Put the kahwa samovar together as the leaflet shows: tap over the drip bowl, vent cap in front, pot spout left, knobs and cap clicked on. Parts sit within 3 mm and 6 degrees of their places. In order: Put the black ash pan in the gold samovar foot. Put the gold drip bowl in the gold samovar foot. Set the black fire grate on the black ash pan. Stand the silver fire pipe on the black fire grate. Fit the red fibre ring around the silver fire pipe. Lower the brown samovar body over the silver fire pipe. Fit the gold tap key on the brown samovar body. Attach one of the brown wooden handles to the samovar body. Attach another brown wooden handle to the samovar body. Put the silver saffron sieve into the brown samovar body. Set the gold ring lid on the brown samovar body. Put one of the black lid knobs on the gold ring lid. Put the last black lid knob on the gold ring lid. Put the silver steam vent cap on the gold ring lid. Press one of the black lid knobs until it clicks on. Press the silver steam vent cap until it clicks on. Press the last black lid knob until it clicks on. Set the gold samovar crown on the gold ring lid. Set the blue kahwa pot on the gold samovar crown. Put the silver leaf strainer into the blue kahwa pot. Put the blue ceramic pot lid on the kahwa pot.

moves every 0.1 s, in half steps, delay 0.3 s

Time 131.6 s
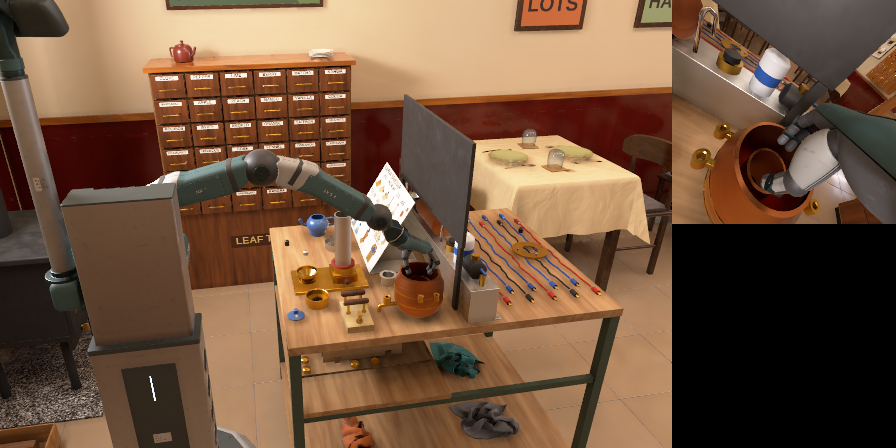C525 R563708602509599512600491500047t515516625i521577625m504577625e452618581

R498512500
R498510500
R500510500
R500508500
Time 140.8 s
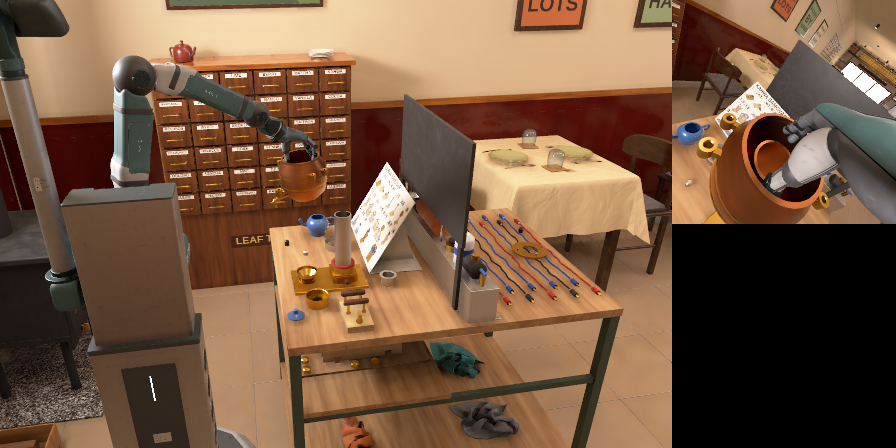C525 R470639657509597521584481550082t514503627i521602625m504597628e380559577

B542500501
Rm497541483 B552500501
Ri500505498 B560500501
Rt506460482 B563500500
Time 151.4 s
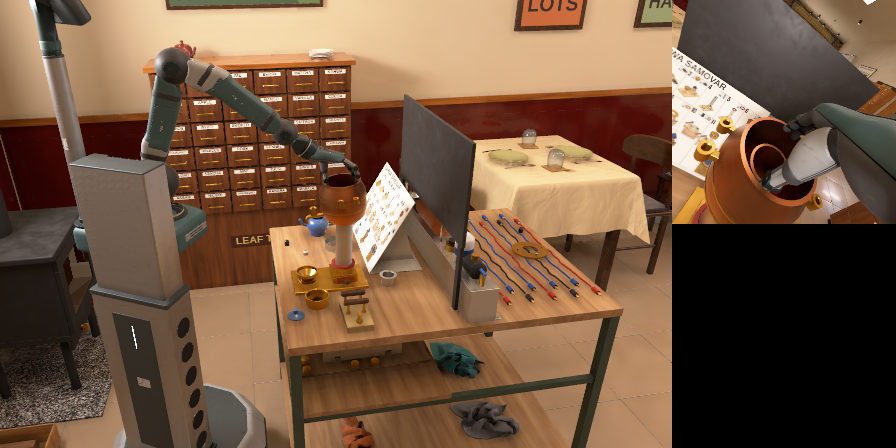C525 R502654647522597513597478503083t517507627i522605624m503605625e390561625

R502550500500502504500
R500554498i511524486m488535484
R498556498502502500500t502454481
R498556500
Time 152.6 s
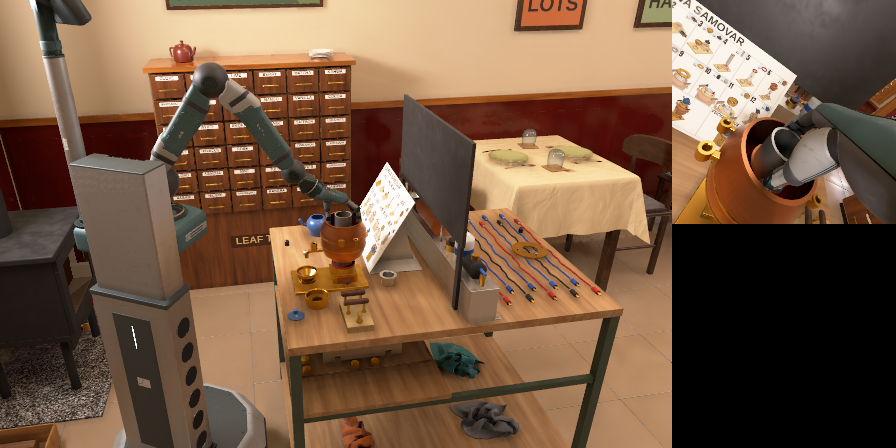C525 R503689648515598513599485501083t516508628i522606624m503606625e415572629

R498506500m491535484
hold
Ri508523486
hold
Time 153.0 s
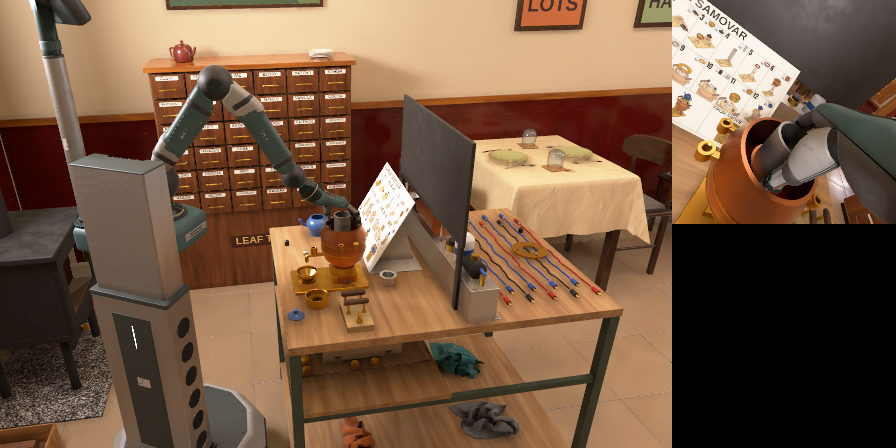C525 R503691648515598513599485501083t516508627i522606624m503606625e417573629

Rm492535484
Rt502464488i505519490m494524491
R500502500t500489496i501506498m500495500
R502502500t499494497i499502499m501490500
R504502500t498495497i499502499m501488500
R506500502m501488500
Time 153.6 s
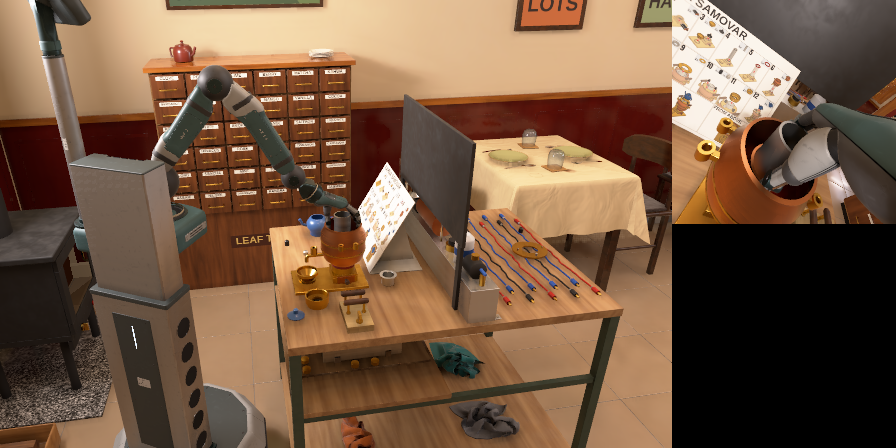C525 R503692648515598513599485501083t517508627i522606624m503605625e417573629

R506500502t498499499m500495500
R506500502m500495500
Rt500509500i500497501
Rt501527497i500484503m500491500
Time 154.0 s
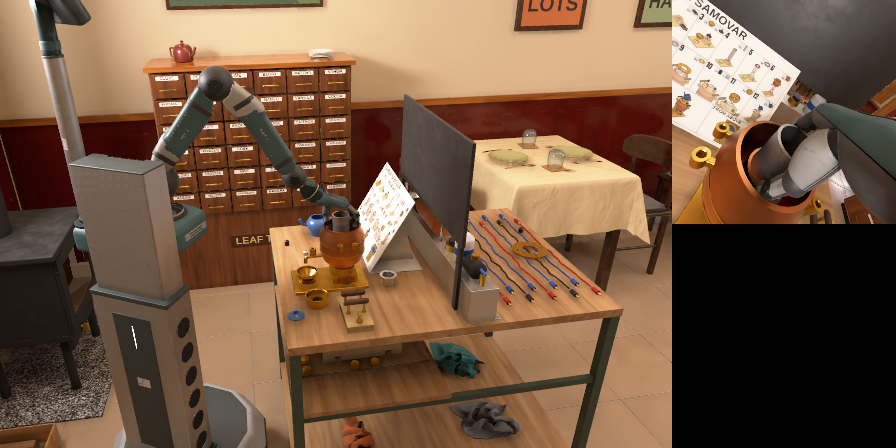C525 R504692648515598514599485501074t516507625i521599626m504591625e417573629

Rt503543489i499472502m500486498
Rt503537490
R502502500i500481499m500489498
Rt502527493i500494498m500494499
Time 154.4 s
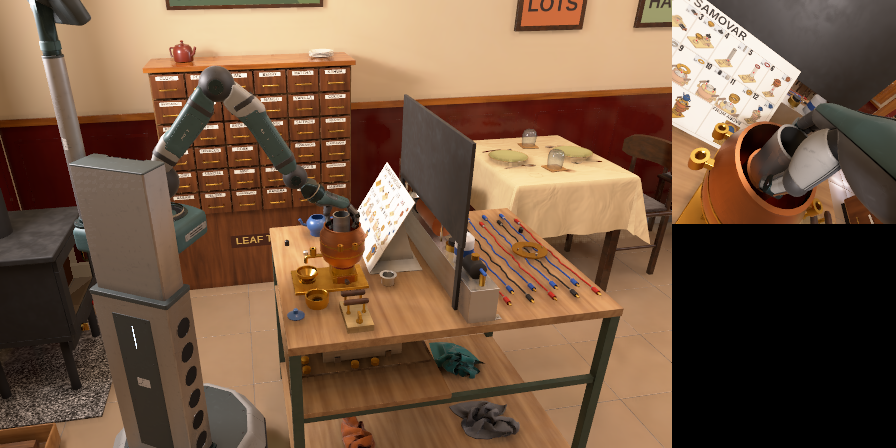C525 R504692648515598514599485501060t516514625i521594628m504584625e418573629

Rt501519496i501503499m500497500
Rt500510498i500509499m500499500
Rt499504499i500509499m501499500
Rt499501500m501500500
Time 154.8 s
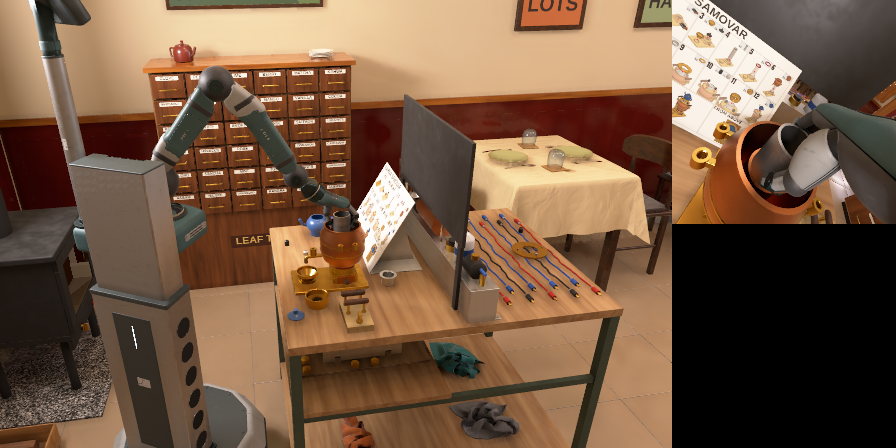C525 R504692648514598514599486501050t516517624i521583627m504581625e418573629

R500498500t499498500i500504500
R500486500t499497500m501500500
R500468500t499501500i500498500m500497500
R500452500
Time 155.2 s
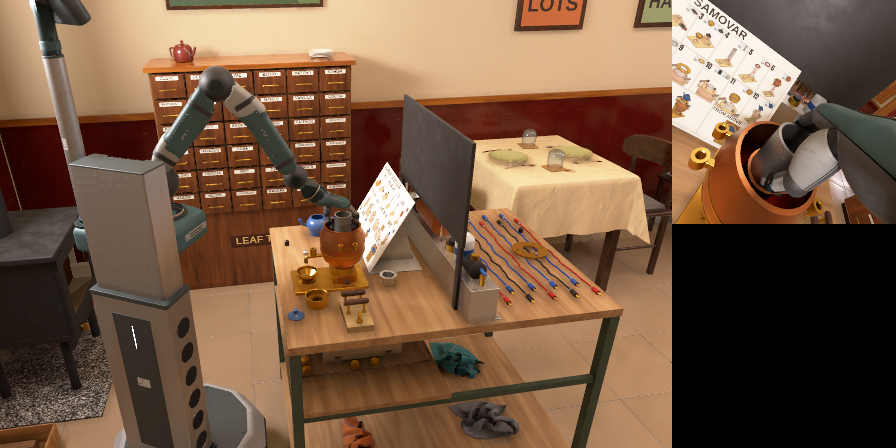C525 R505692648515598514599485501057t516517624i521593626m504583625e418574629

R500446500t500502500i500498499
R500444500t500501500
R500446500i500501500m500499500
R500454500m500499500
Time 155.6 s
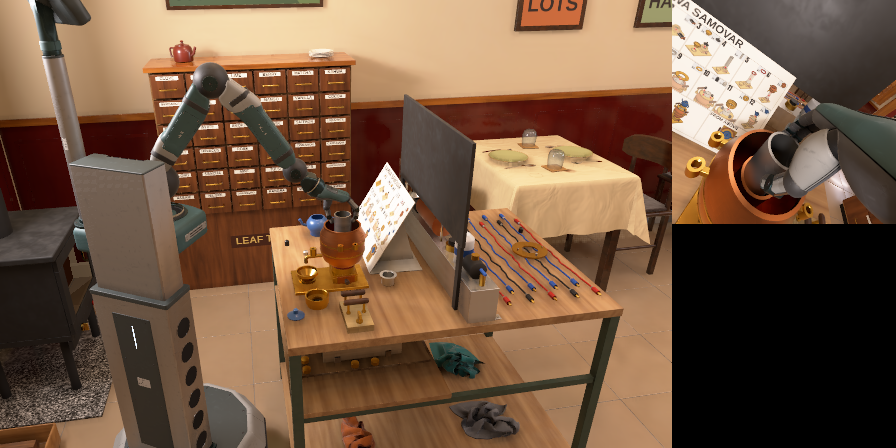C525 R505684648515598514599485501057t515515624i521591626m504582625e412570628

R500464500t500491500i500495500m500506500
R500478502
hold
R500500500
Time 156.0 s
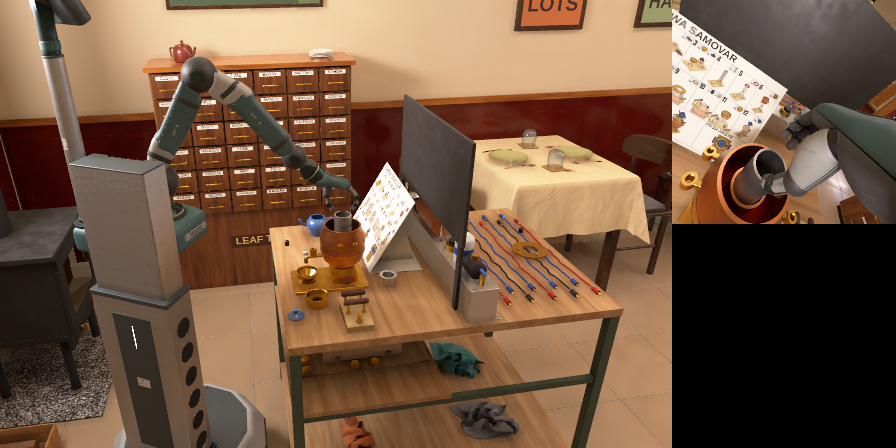C525 R505675648515598514599485501056t515516624i521592626m504581625e407567627

hold
R500500500
hold
R498502500
R500502500
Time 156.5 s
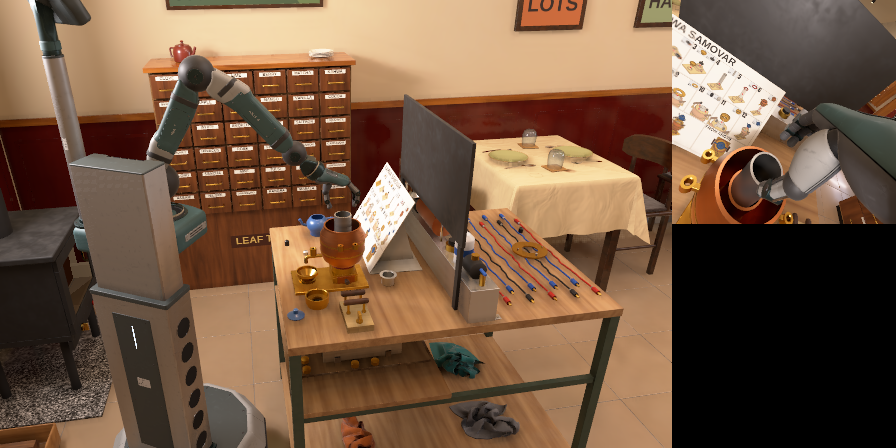C525 R505673648515598514599485501065t515507624i521587625m504587625e405566627

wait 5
R498500500
hold
hold
hold
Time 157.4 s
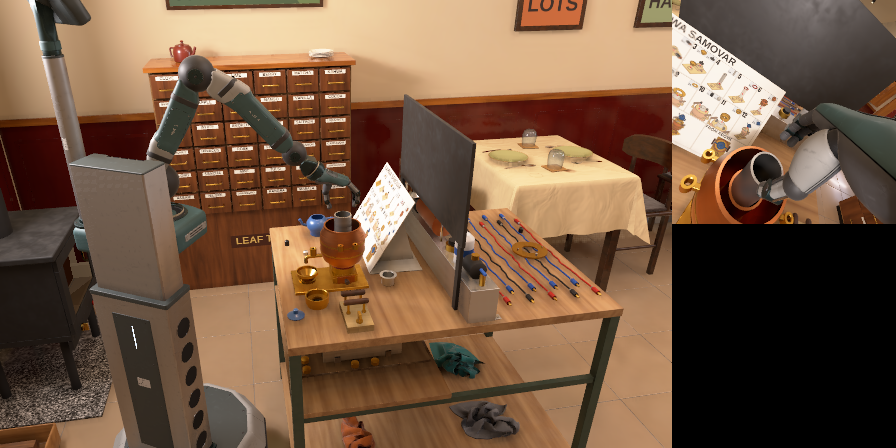C525 R504673648515598514599485501065t515507624i521587625m504587625e405566627

R496496500494494504500t500512500i500489500m500489500
R492494502486486505500t500513500i500488500m500488500
R492492504478476505500t500512500i500488500m500488500
R492492506472468507500t500510500i500489500m500490500
R492492506466460508500t501509499i500493499m500497499
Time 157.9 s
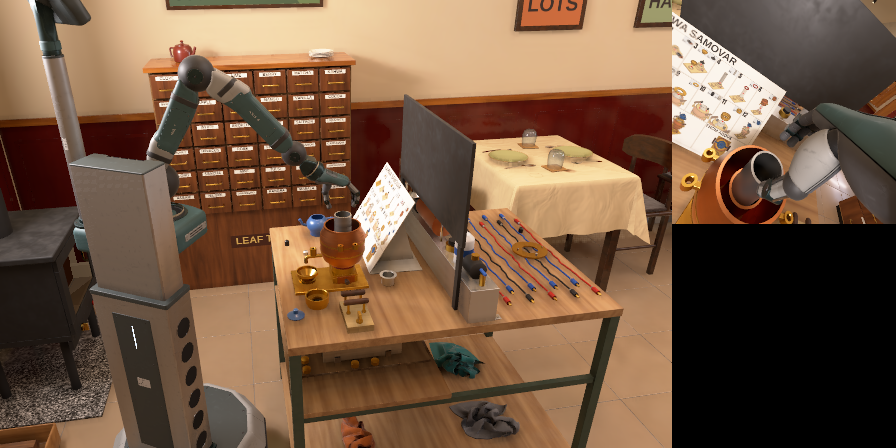C525 R504673648513599511599486504054t515512624i521581625m504581625e404566627

R490494505464456508500t500501500i500496500m500496500
R490496507464454508500t500504499i500496499
R490496507466454508500t501519494i500486496m500492498
R492498508466452508500t500506499i500496499m500498499
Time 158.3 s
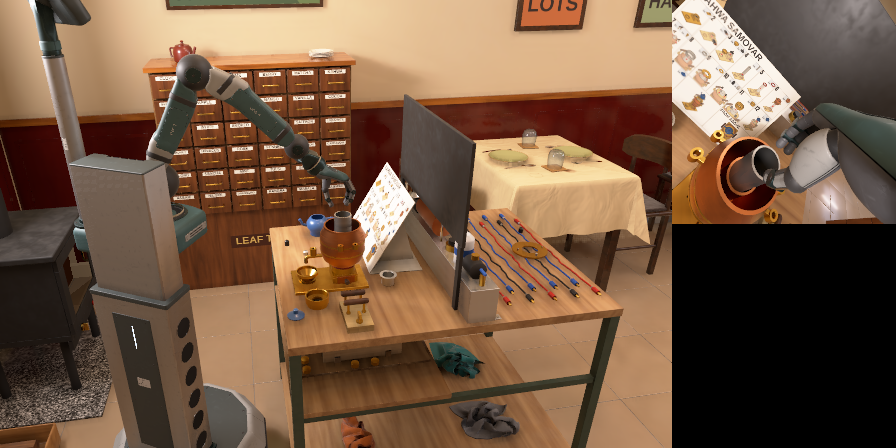C525 R502671648508600495596493526031t515524624i521570625m504571625e403565628

R492500506468452508500t501514496i500492498m500495498
R490502505468450508500t499489504i500508503m500503502
R490502505470450506500t499489503
R490504503470450506500
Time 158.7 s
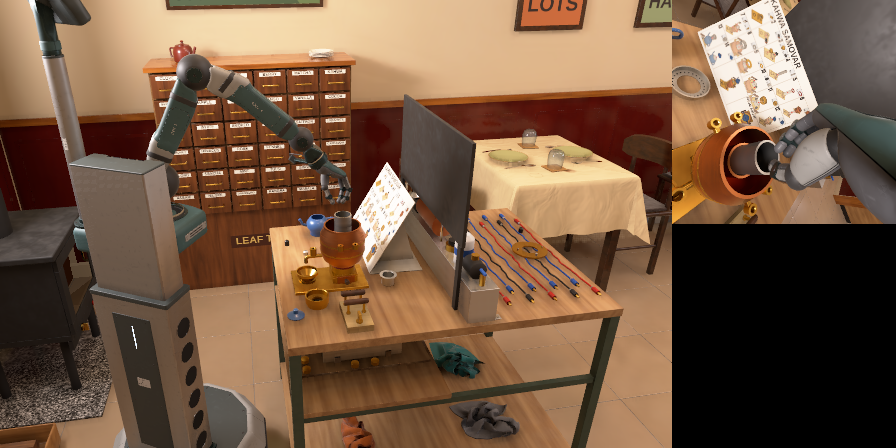C525 R500671649508596473582509556012t516536621i521560623m504565624e404565629

R490504503472450509500
R492504504472448509500
R490506503474448509500
R490506501476448509500
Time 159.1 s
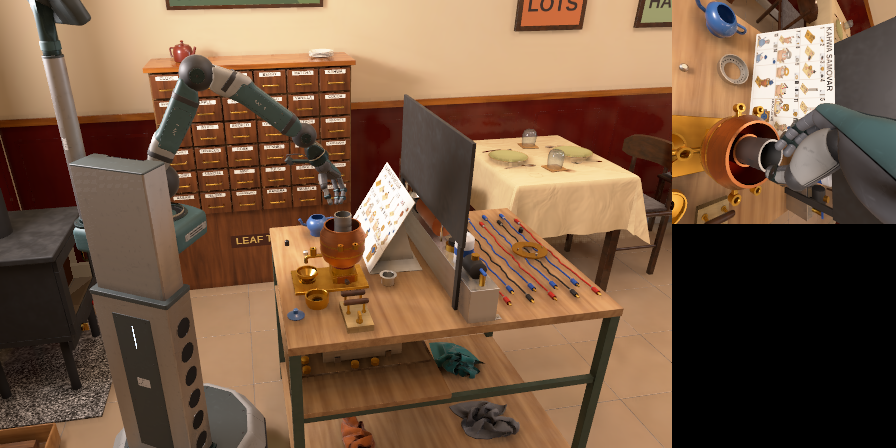C525 R498671649517588456557528577026t515527624i521567626m504568626e405566630

R490504501476448509500
R490506499478446509500
R488508499478444509500
R488508499480444509500
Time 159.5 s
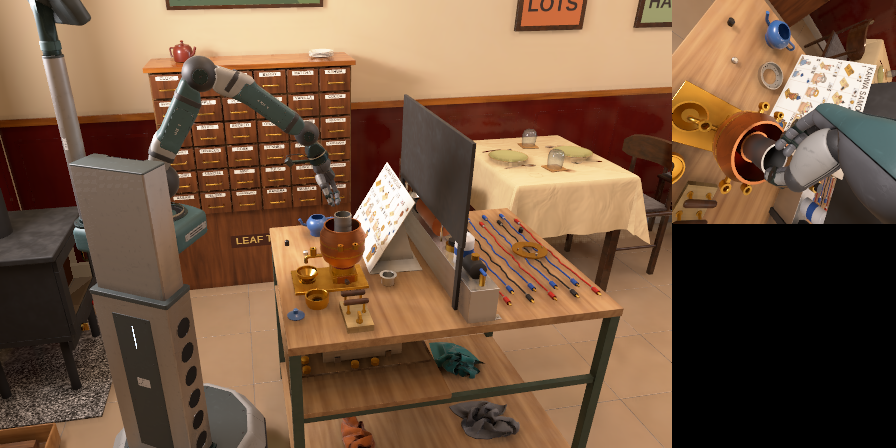C525 R497672649529580448524546585028t515525624i521568626m504568626e406567632

R488506499481446511500
R488506499481446511500
R490508497483444511500
R488510497485444511500
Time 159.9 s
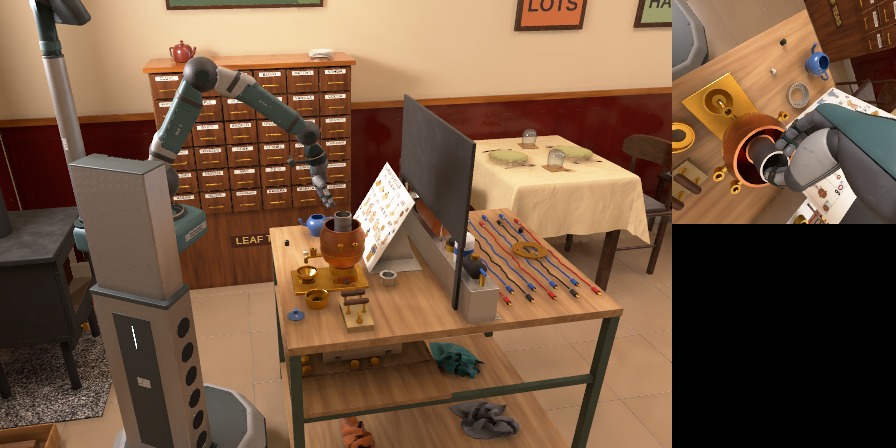C525 R495673649545575451487560579028t515525624i521568626m504568626e407567633

R488510495485444511500
R488510495487444513500
R488512495489444513500
R488514497491448514500
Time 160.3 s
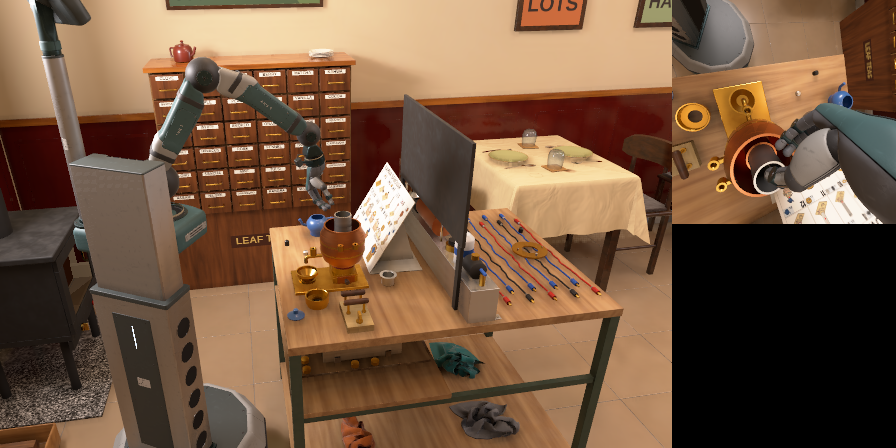C525 R493675649558573464451566556028t515525624i521568626m504568626e408568633

R486516497493452512500
R488518495495458510500
R492522496496468508500
R494526498498482506500
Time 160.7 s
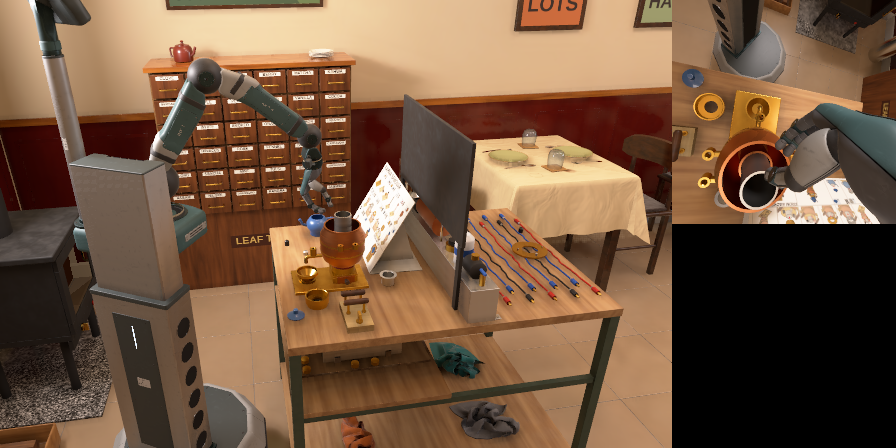C525 R491677649562576480430565531028t515525624i521568626m504568626e409569634

R496530502
R498520502
R498508500500500500500
hold
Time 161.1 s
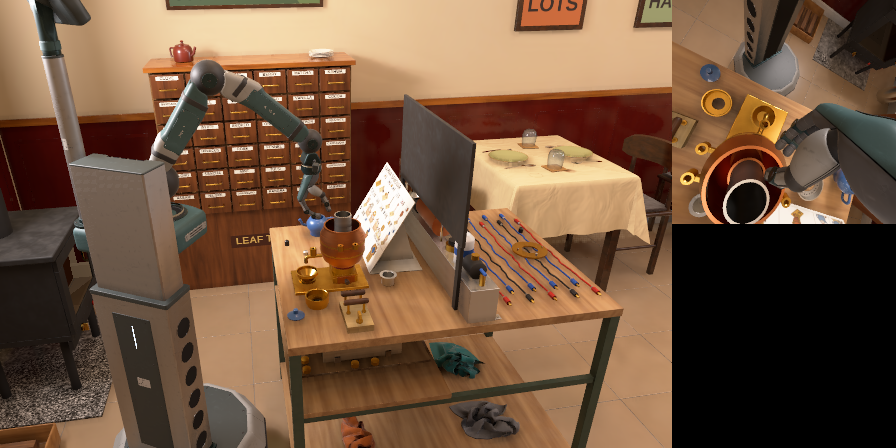C525 R489682649560579492421561511028t515525624i521568626m504568626e412570634

hold
R500516500
R500532500
R500538500500498502500
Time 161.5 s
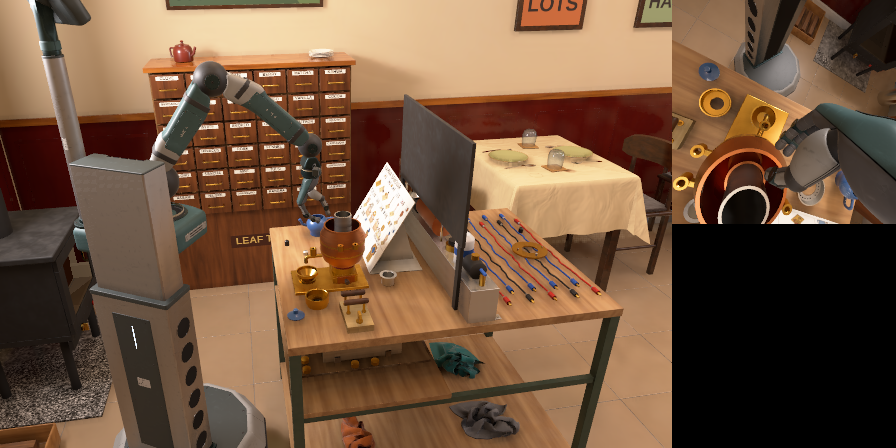C525 R488684649560580492421561511028t515525624i521568626m504568626e413571634

R500530500
R500516500500500500500
hold
R500500500
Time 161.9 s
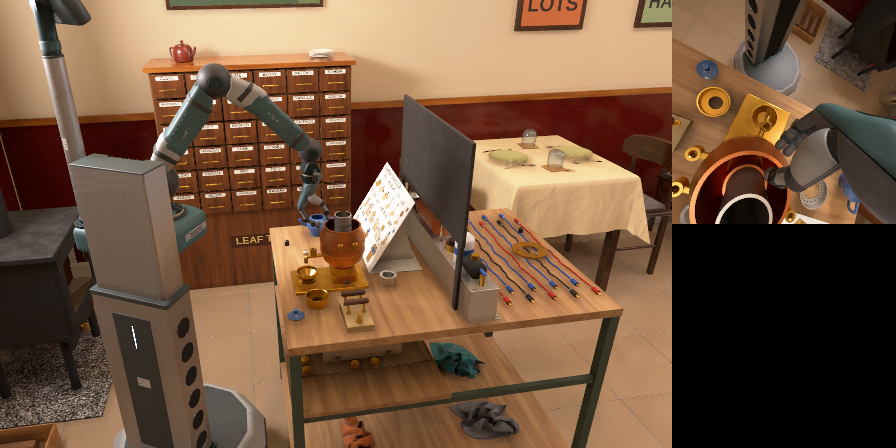C525 R488689649560580492421560510028t515525624i521568626m504568626e415573635

hold
hold
R504500500
R508500500
R510500499
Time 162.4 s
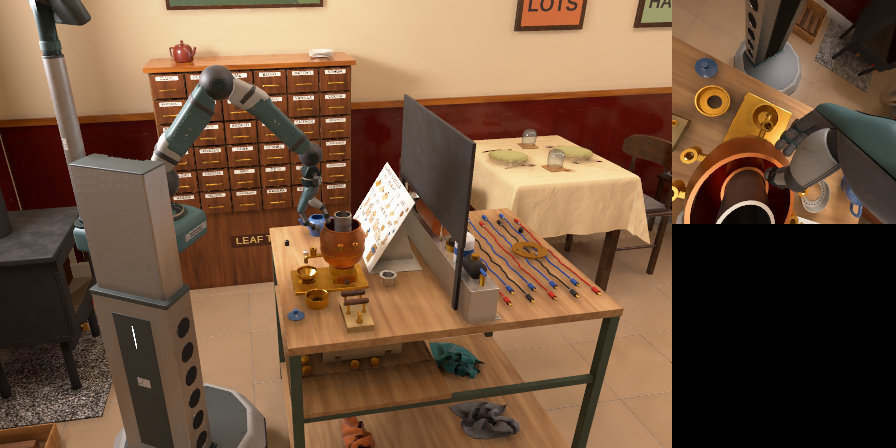C525 R488692649560580492421560510028t515525624i521568626m504568626e417574635

R508500498500502500500
hold
hold
hold
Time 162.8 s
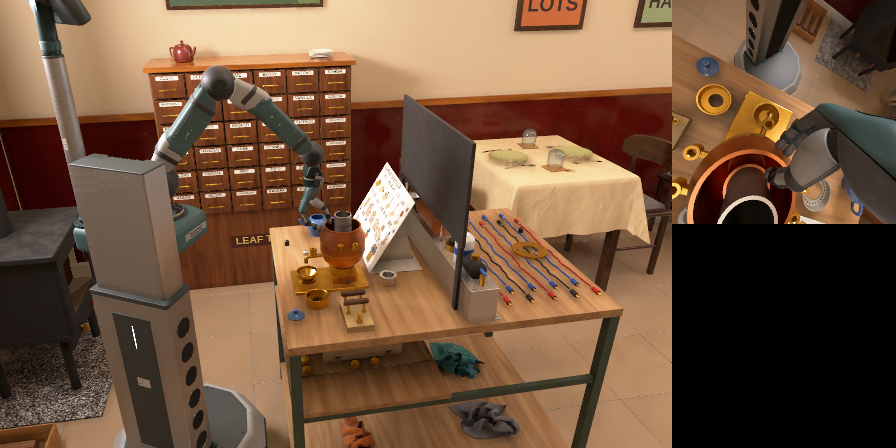C525 R490692649560580492421560510028t515525624i521568626m504568626e417574635

Rm500500499
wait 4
R494486500500498502500m500500501
R488472501
R488462501
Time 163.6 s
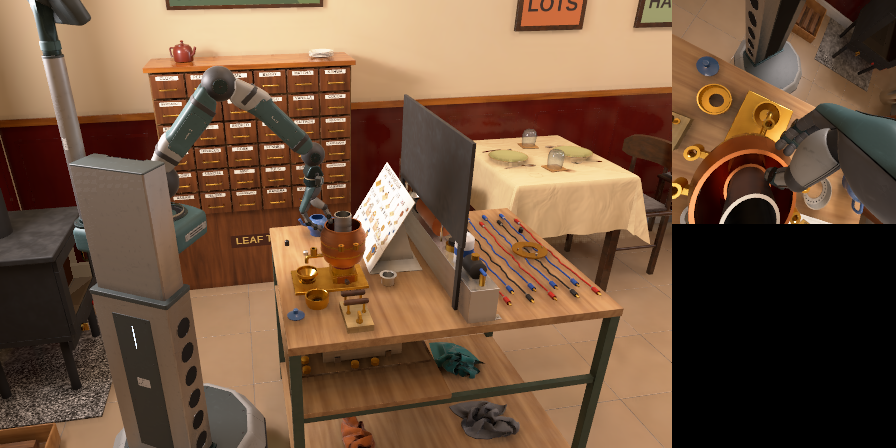C525 R490692649560580492421560511029t515525624i521568626m504569625e418574635

R492462502
R496468502
R498474500
R500486500
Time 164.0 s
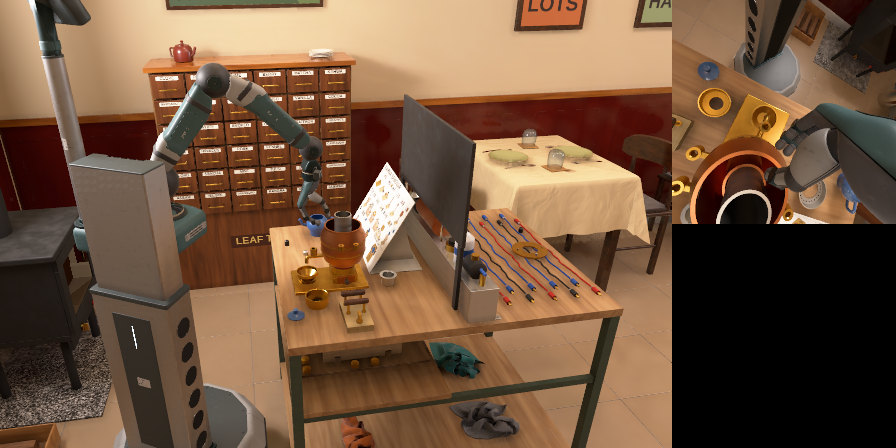C525 R488686649559580492420560510029t515525624i521568626m504569626e414572635

hold
hold
R500500500
Ri500501500
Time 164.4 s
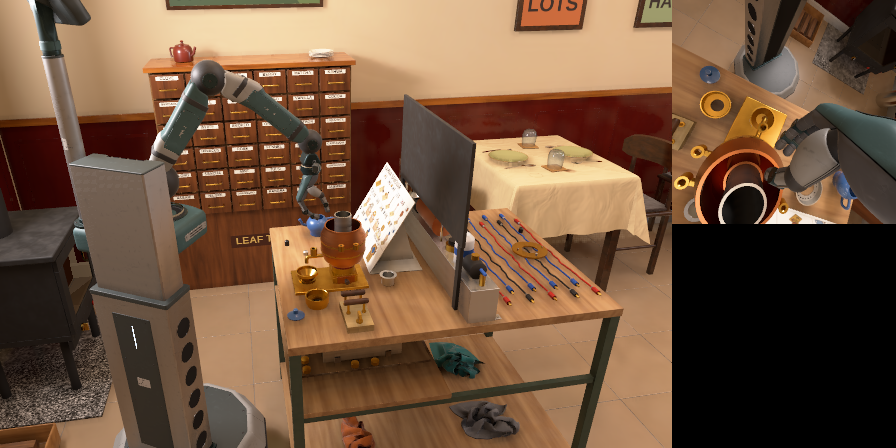C525 R488681649559580492420560510029t515525624i521568626m504569626e412570634

Rt500496501i500506501m500496497
Rt500485502i498518502m500483486
Rt500473501i496529500m501475467
Rt501469498i495530497m502482462
Rt501477496m502493466
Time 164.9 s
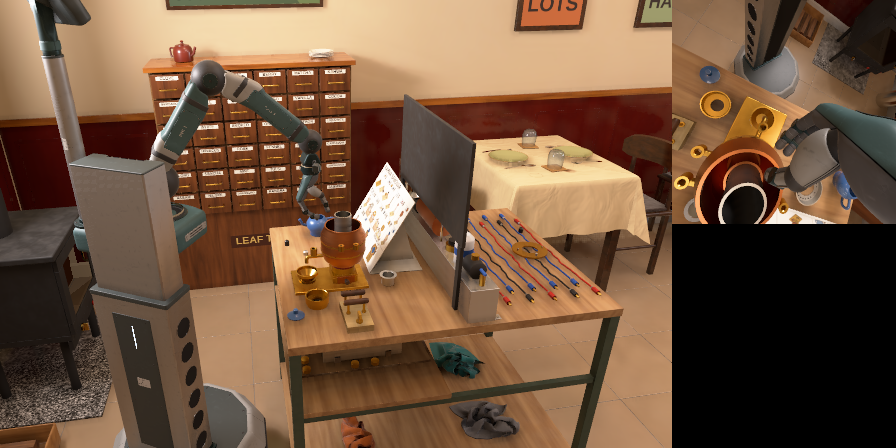C525 R488681649559580492420560510030t515524625i521569626m504568625e412570634

Rm501498483
hold
Rm500500497
Ri500501500
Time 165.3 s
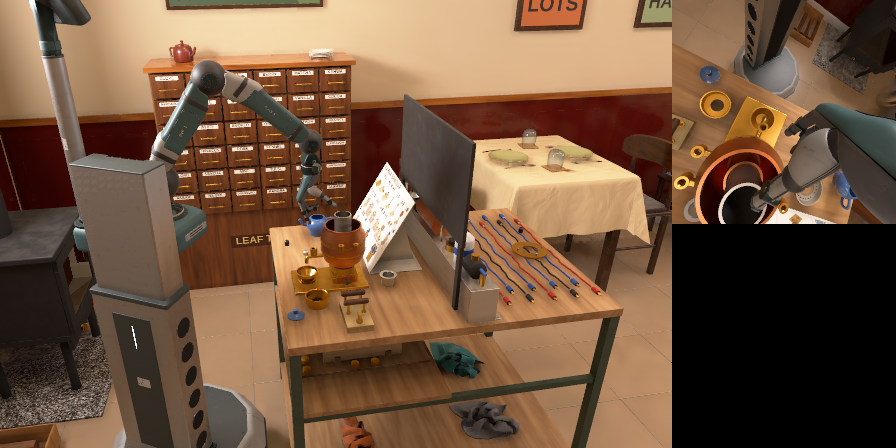C525 R488681649559580492420560510066t515493624i516603625m506544583e412570634

Rt500506502i500497501m500501498
R495504488500506500500t500518502i500489502
R491512474500516498500t500516501i500487501
R488516463500532498500t500511500i500490500
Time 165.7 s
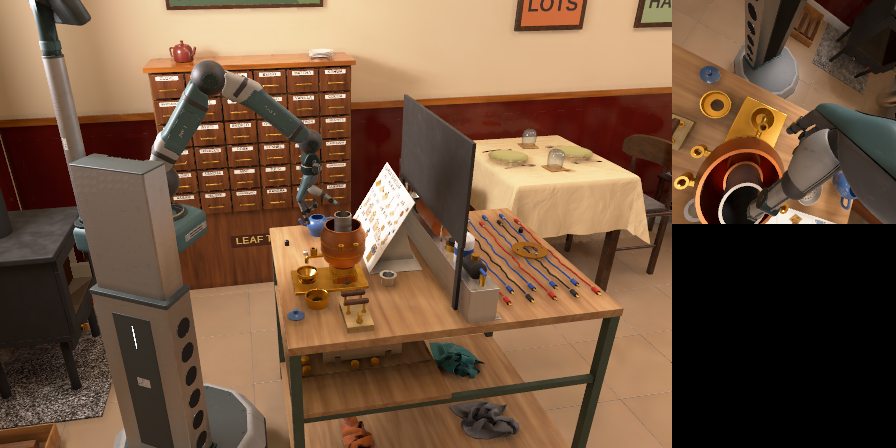C525 R488681649559580492420560510072t515488623i515605624m506543575e412570634

R486518459500546498500t500509499
R488518461500554498500t500512500i500493499
R490518463500560498500t500512500i500490500
R492516464502562498500t500504500i500489500
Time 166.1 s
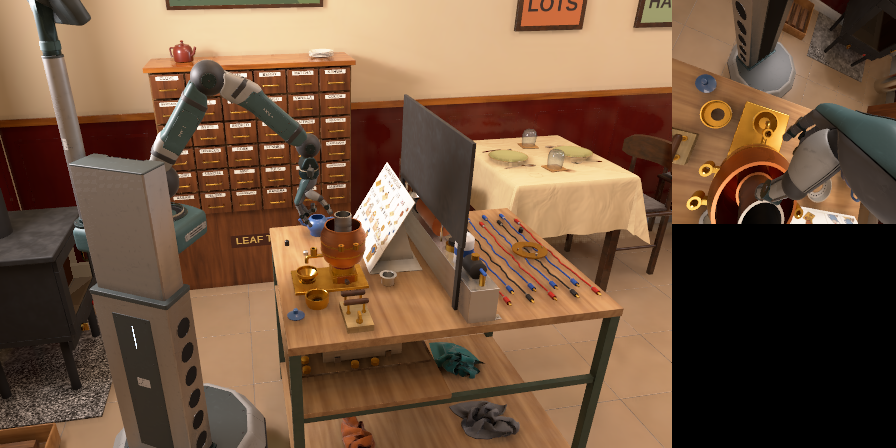C525 R486684643558580483424560523047t516505625i516590626m506544574e411570633

R494516466502562498500t500502500i500496500
R496514468502562498500t500502500i500495500
R498514470502562498500
R500512470502562498500i500496500
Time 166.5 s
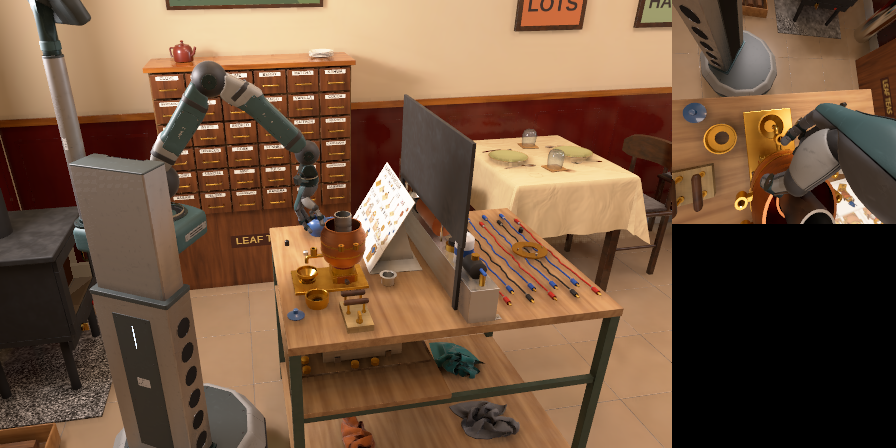C525 R483687635547579461441561553031t516516625i516579626m506544574e412570630

R500512470502562498500t501513498i501486498m500500498
R502512470502562498500t500501500i500499500m499500500
R504512470502562498500i499503500m500500501
R506514470502564498500m500500501
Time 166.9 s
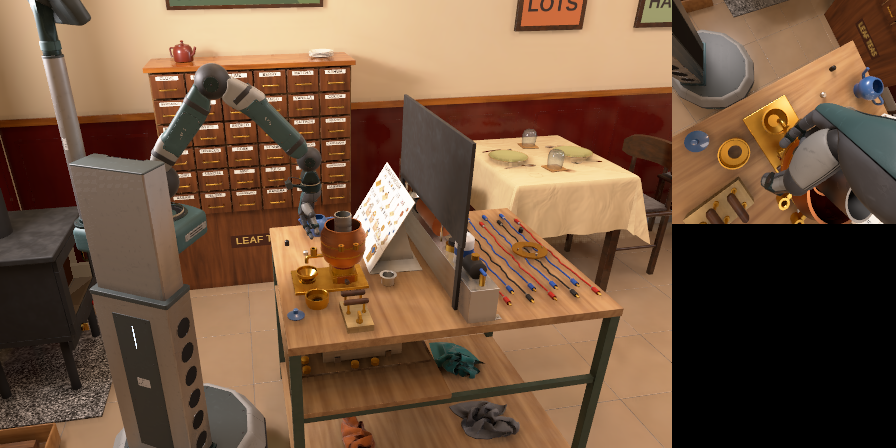C525 R482690628527579445471561574027t515518625i516575626m506544574e415571628

R506514470502562498500
R508512470502562498500
R510512470502562498500
R512512469502562498500
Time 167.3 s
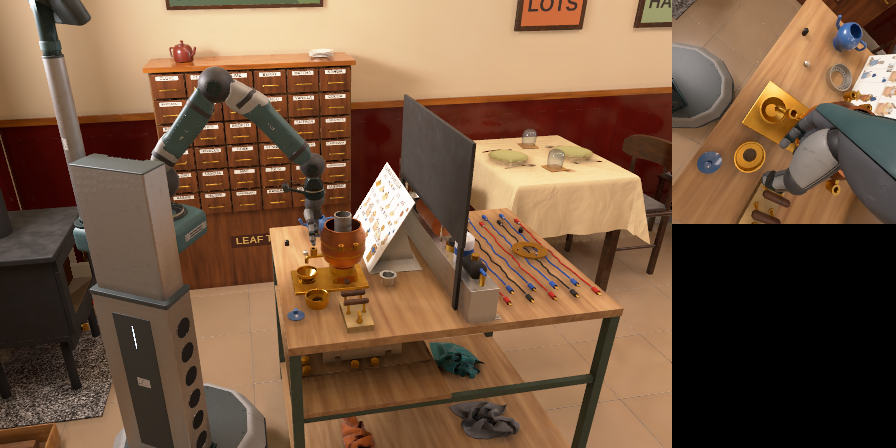C525 R482693621501580440507560580026t515519625i515575625m506544574e418573625

R512514469502562498500
R512514467504562498500
R514514467504562500500
R516514467504562500500
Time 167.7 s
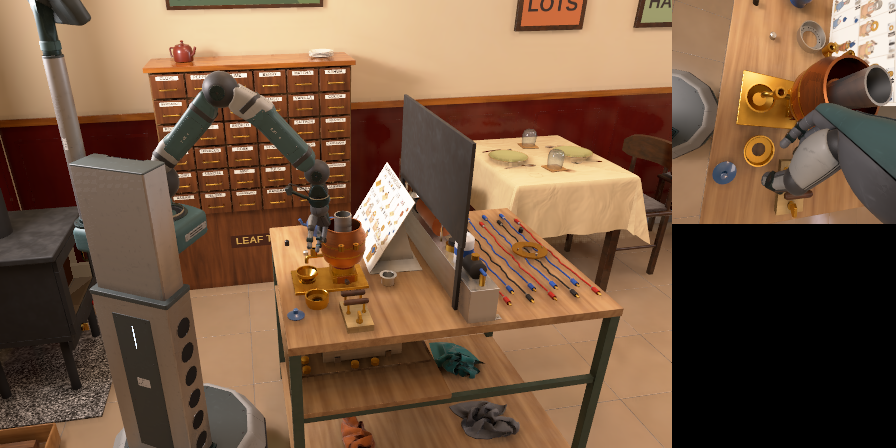C525 R483696615476581447541558570026t515519625i515575625m506544574e421576622

R518516465504562500500
R520516465502562498500
R522518463502562498500
R524518461502562500500
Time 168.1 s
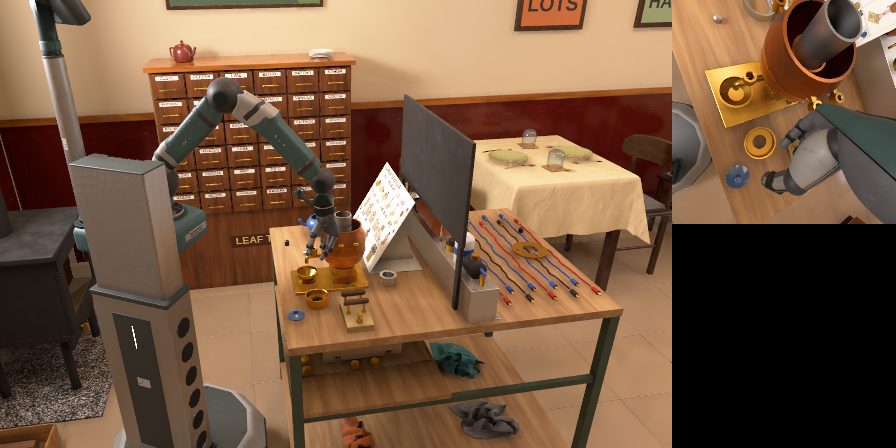C525 R485699609456582465568557546026t515519625i515575625m506544574e425579617

R524518461504562500500
R524520461502562500500
R524520461502562500500
R528522459502562500500
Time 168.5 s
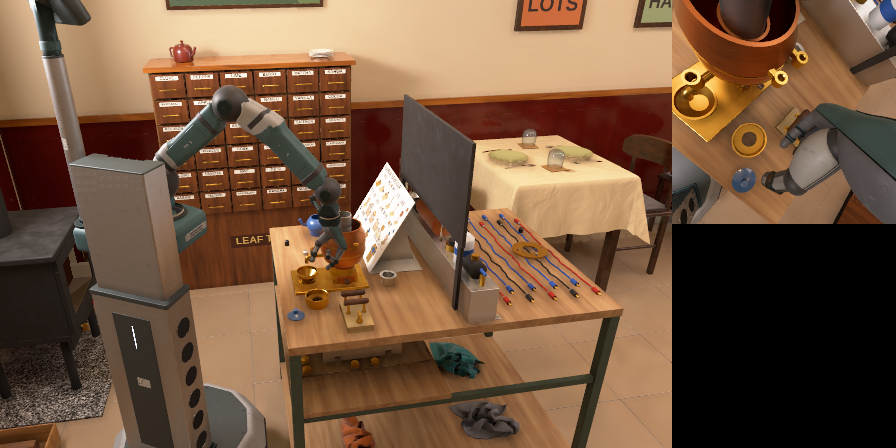C525 R489703602445583489582556513026t515519625i515575625m506544574e429584612

R530522458502562500500
R532524458502560500500
R532524456502562500500
R534526454502562500500
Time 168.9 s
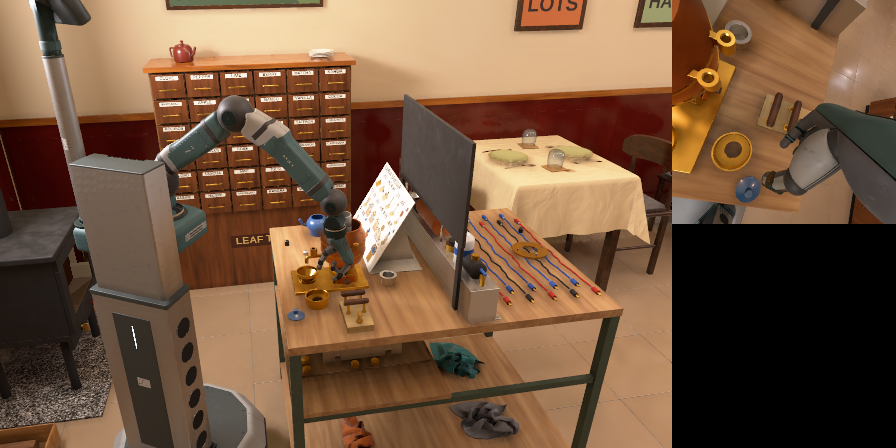C525 R496708594446582519578557473026t515519625i515575625m506544574e434591605

R536526454502562500500
R538528454502562502500
R543530452502562502500
R543532452502560502500
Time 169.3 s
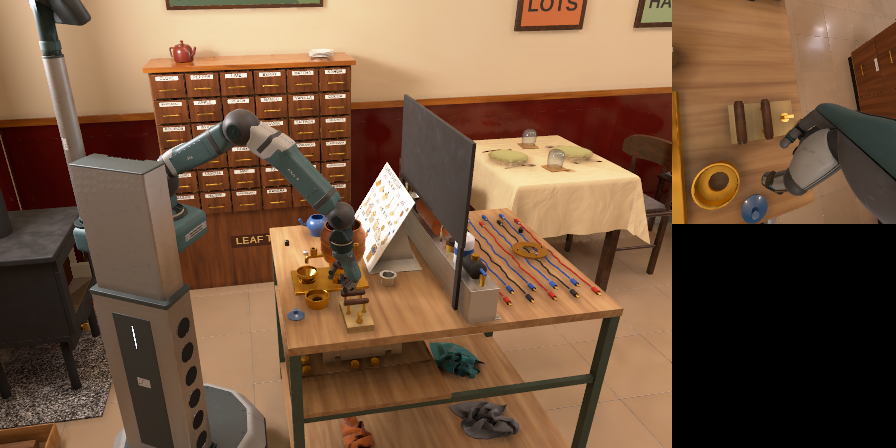C525 R502712587457581539561558446026t515519625i515575625m506544574e438597600

R540530456500556500500
R534526464500548500500
R528524471500540500500
R521522481500526500500
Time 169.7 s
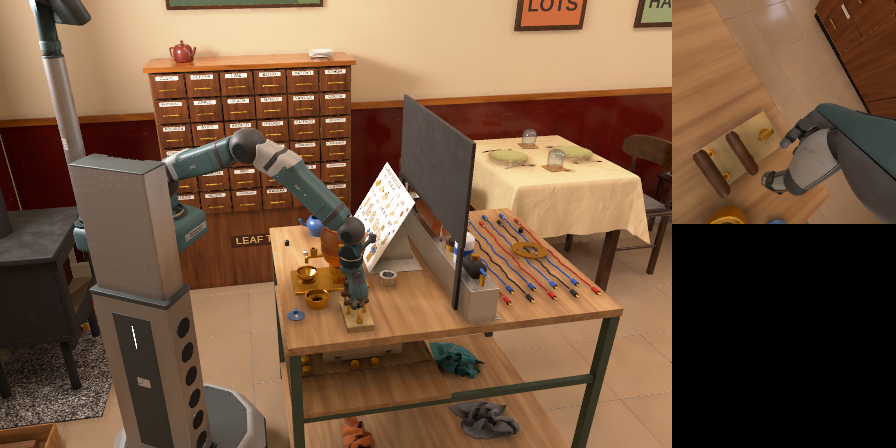C525 R513719576479580556528560425026t515519625i515575625m506544574e443611594

R517520489
R510514495500502500500
hold
hold
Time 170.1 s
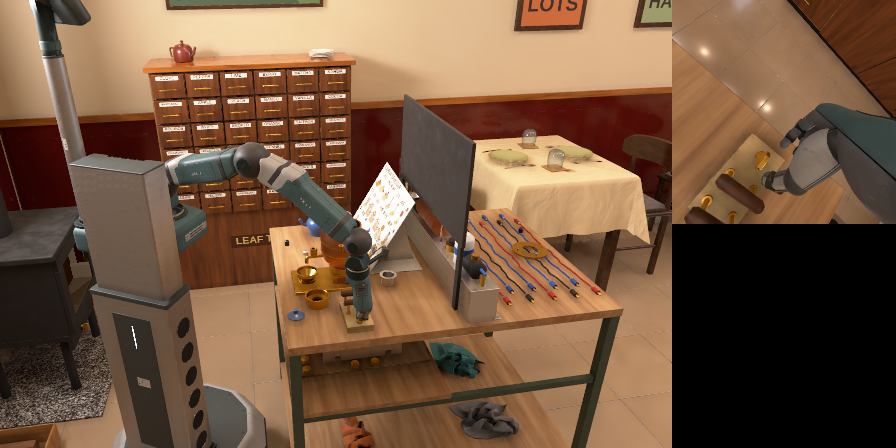C525 R518723572491580559513560421026t515519625i515575625m506544574e445617591

hold
hold
hold
hold
hold
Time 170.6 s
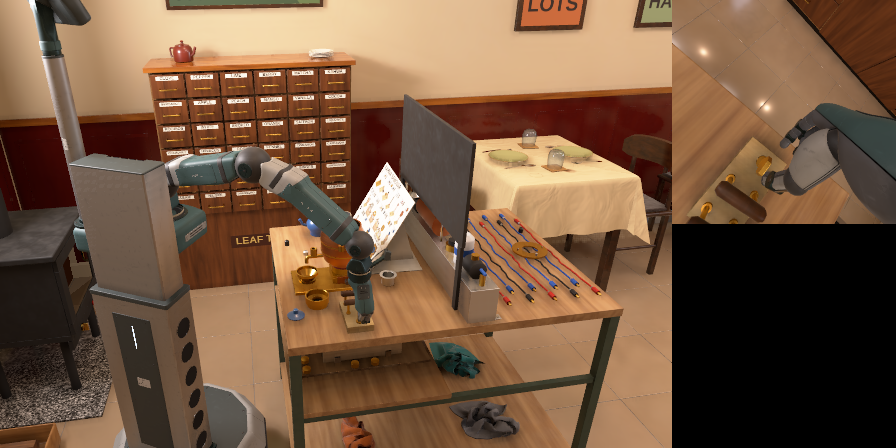C525 R519724572491580559513560421026t515519625i515575625m506544574e445620591

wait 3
R500502502
R500506504
R500510506
R498510506
R498510506
R498508506
R498508508
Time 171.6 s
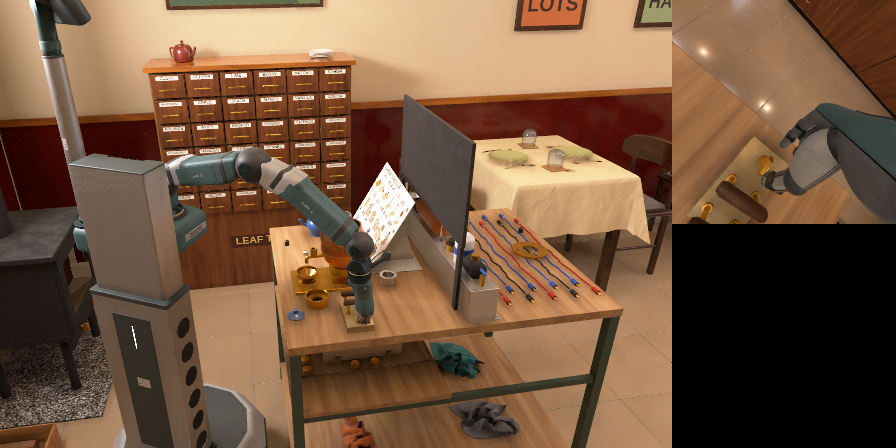C525 R519726572491580559513560421026t515519625i515575625m506544574e446620591

R500508508
R500508506500498500500
R500510506
R498510506
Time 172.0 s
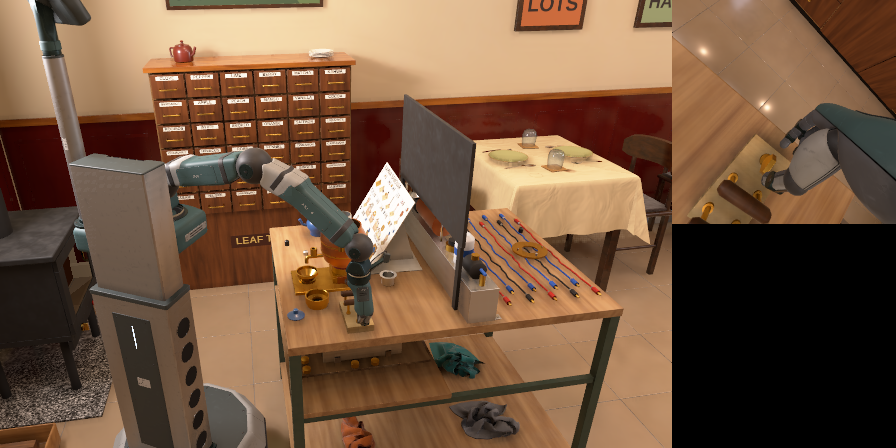C525 R518727574491580559513560421026t515519625i515575625m506544574e446621592

R498510506
R498508506
R500508508500498500500
R500508508
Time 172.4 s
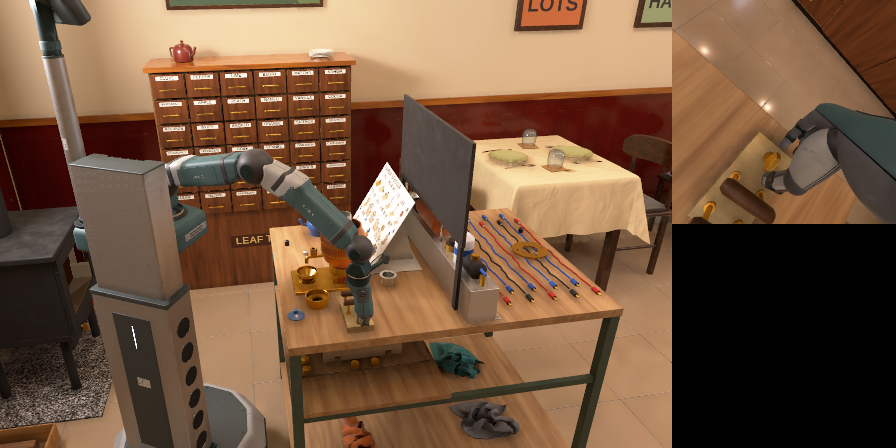C525 R518729575490580559513560421026t515519625i515575625m506544574e446622592

R498508506
R498506504
Ri500501500
hold
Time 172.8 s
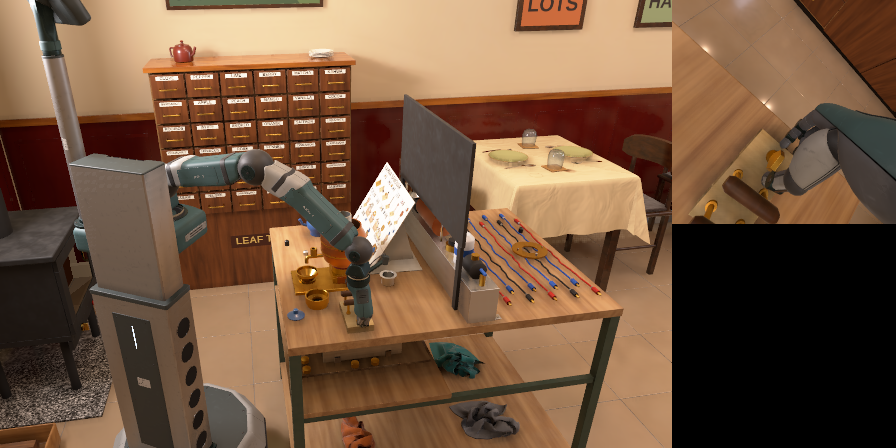C525 R518731576489580559514560421026t515519625i515575625m506544574e447622593

hold
Rt500506500i500496500
hold
Ri500496500
Rt500505500i500496500
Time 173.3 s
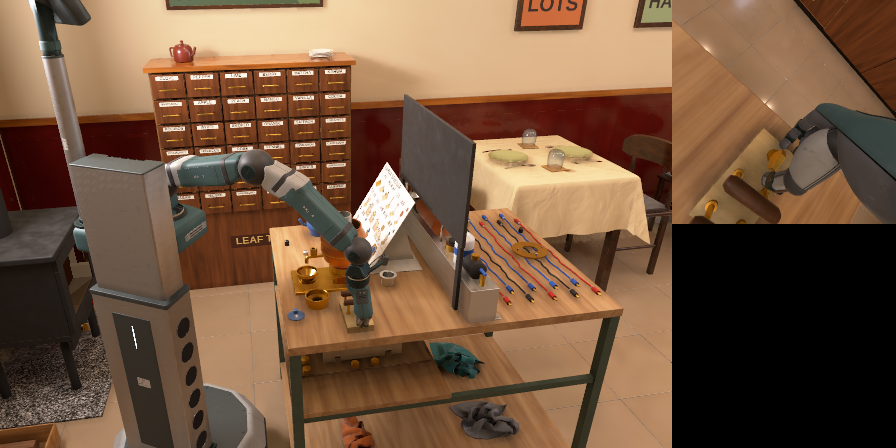C525 R518732577490580559514560421025t515519625i515574625m506544574e447622593

Rt500505500i500496500
Rt500505500i500496500
Rt499500500i500498500
Rt500504499i500497499m500500499
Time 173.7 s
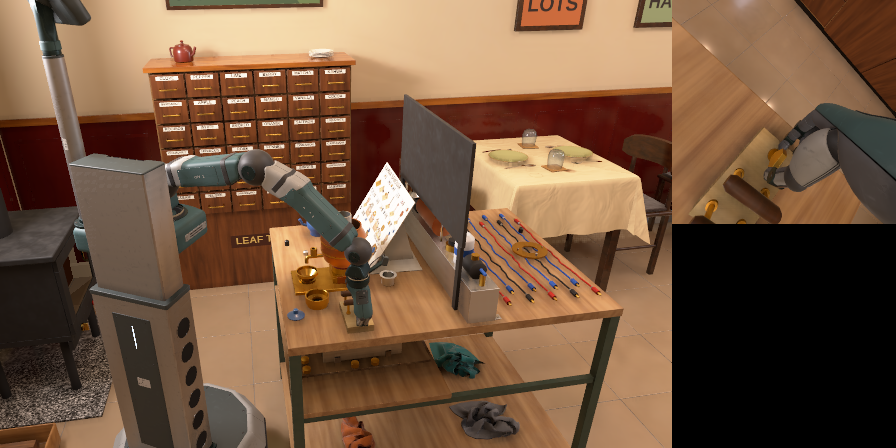C525 R518732577489580559514560421016t515525625i515569625m506543574e447622593

Rt501507498i501494499m500500497
hold
R500498500t501507499i501494499m500500497
R500490500m500500497
R500480500500500502500t500506499m500500497
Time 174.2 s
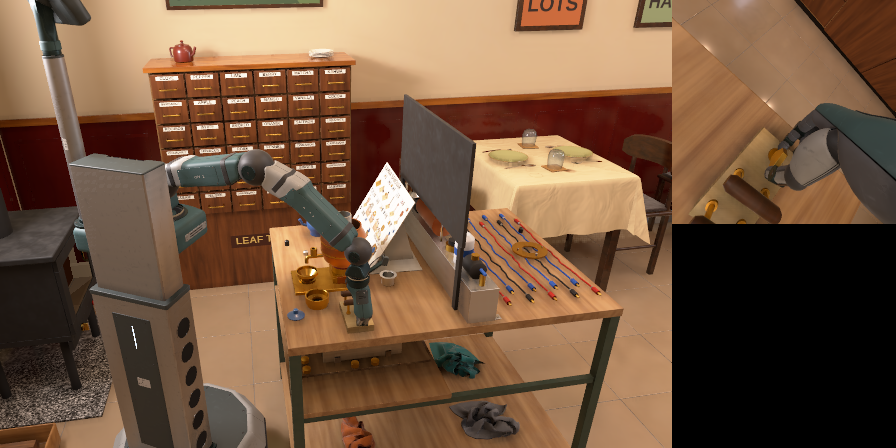C525 R518732577489580559514560421014t515527625i515567625m506544573e447622593

R500470500m500500497
R500466500
R500466500m500500497
R500474500
